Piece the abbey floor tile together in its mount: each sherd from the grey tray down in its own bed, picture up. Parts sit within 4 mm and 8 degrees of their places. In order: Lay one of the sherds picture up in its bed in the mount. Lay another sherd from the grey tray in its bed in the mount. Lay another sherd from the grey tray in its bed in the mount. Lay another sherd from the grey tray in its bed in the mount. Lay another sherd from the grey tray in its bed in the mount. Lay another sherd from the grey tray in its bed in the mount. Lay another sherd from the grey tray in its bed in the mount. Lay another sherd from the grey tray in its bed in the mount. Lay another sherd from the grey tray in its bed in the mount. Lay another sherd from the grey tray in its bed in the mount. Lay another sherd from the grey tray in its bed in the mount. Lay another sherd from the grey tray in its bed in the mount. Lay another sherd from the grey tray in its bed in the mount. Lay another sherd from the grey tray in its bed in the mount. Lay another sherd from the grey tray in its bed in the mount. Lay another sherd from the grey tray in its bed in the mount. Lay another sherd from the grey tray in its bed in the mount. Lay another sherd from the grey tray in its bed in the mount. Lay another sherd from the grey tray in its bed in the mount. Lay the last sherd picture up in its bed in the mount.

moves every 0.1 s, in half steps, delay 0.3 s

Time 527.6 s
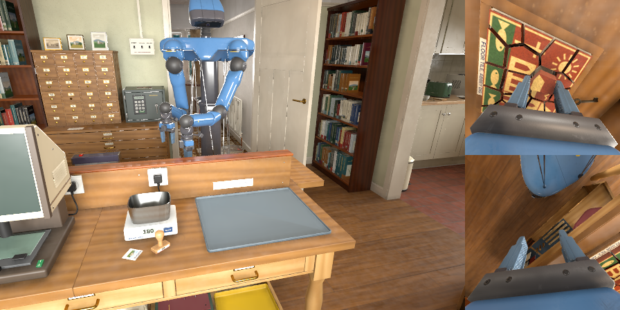C519 R393638701500600500593500464065e408601777 L437643626500600500542500409048e480585694

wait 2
L500510500
L503520501
L503522501
L501520502
L500516500
L500512500
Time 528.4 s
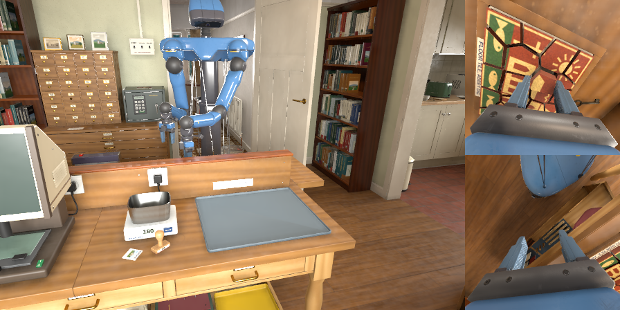C519 R393638701500600500593500464065e408601777 L437645626500600500542500409048e480585694

L500506500
hold
hold
L500500500
hold
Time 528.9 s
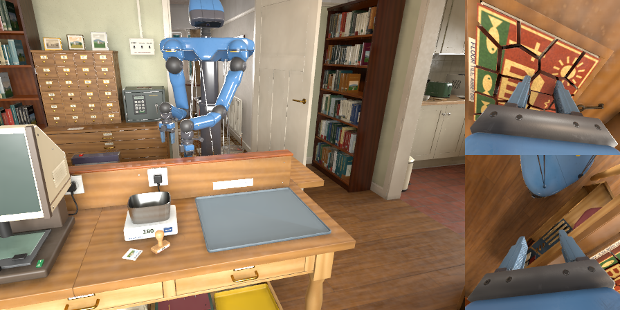C519 R393638701500600500593500464065e408601777 L438649626500600500542500409048e480585694

hold
hold
L500498500500500500510
L500498500500500500508
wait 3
L501492502
L501480502
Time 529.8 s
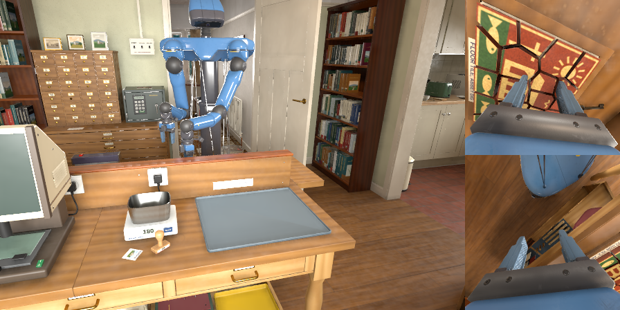C519 R393638701500600500593500464065e408601777 L438649626500600500542500409056e480585694

L509452511
L520426523500498500500
L540426546498490501500
L558440566495484503500
L573460581491478505500
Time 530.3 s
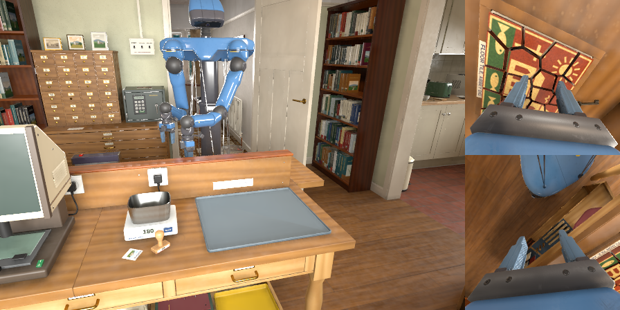C519 R393638701500600500593500464065e408601777 L440639629500600500543500410056e482587697

L580478586489472509500
L586496587491472508500
L589506585494472506500
L591510584499470503500
L593514583501470502500
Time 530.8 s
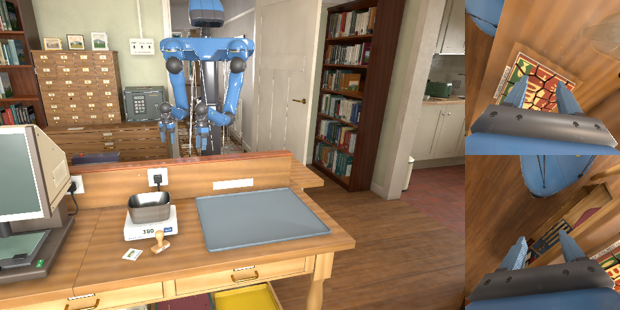C519 R393638701500600500593500464065e408601777 L459630650495599490561495421056e497602720

L593516581502470499500
L597518579503472498500
L599516578506472499500
L599516578508470498500
L599516578510472497500
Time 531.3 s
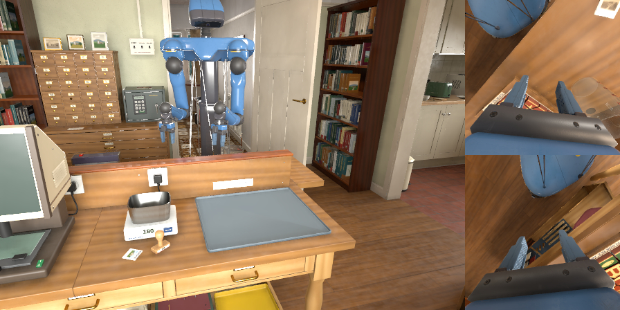C519 R393638701500600500593500464065e408601777 L484633671496599489580497440056e512606748

L599514575510474497500
L589510565509480495500
L573508553507488496500
L547506535506496499500
L526504518506498499500
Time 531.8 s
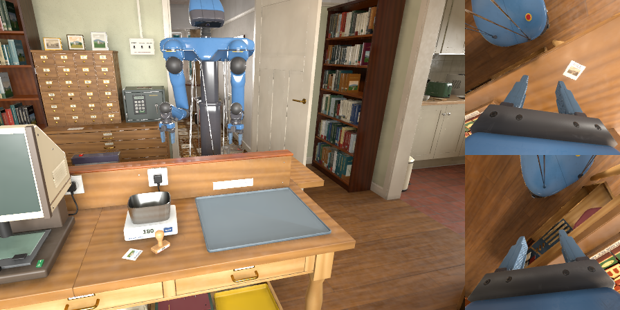C519 R393638701500600500593500464065e408601777 L508636690499600495592499460056e512603767

L511502508
hold
hold
hold
hold
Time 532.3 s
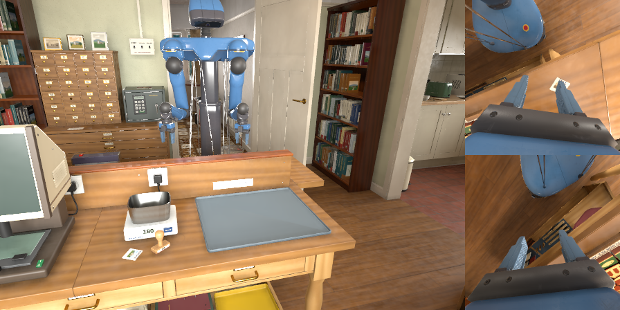C519 R393638701500600500593500464065e408601777 L517637697500600499593500463056e506601773

hold
hold
hold
hold
hold
hold
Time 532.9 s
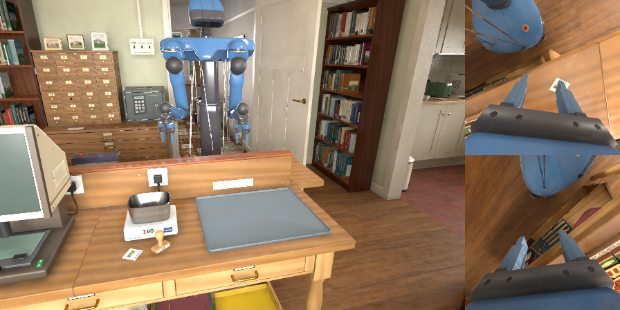C519 R393638701500600500593500464065e408601777 L517637697500600499593500463056e506601773

hold
hold
hold
hold
hold
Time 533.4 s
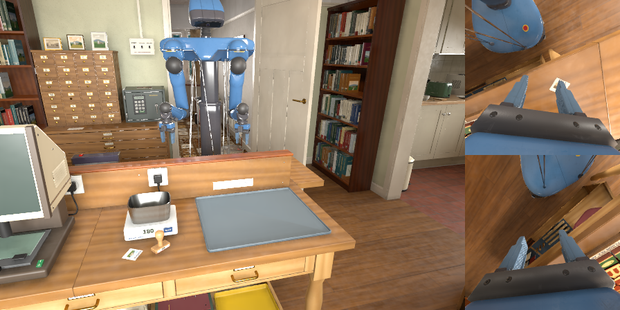C519 R393638701500600500593500464065e408601777 L517637697500600499593500463056e506601773

done
